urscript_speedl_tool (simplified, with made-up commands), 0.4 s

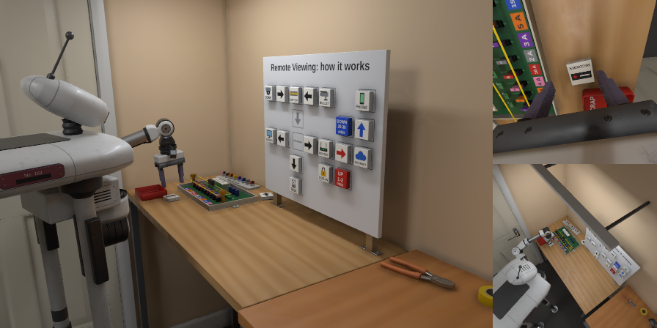R -309 446 1599, 6 100 4, -80 7 -59, 68. Base. Camera 523, -1 23 97, 100 3 0

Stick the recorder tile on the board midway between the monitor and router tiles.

speedl(in_tool([-0.029, 0.015, 0.041, -0.12, -0.02, -0.02]), a=5)
rq_move(98)
set_base([0.000, 0.000, 0.000])
